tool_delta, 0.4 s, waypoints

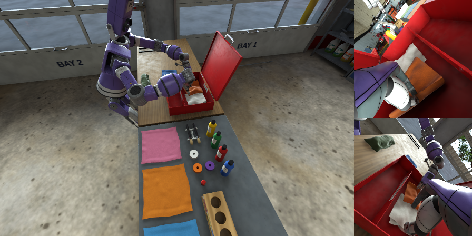R 65 671 809, 24 97 4, -18 0 98, 21, tips 15 22 124, 15 72 126, 7 43 74, -10 40 66. L 103 827 1120, 25 97 3, -18 2 98, 0, tips 14 -39 124, 17 -54 125, 6 -45 63, -10 -43 55. Base. Camera 1734, -1 76 64, 100 2 0

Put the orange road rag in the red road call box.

R500500500500500500499t500500500i500499500m500500500r500500500 L503511511496500501500t502493498i501509497m500500500r500500500 B500500500
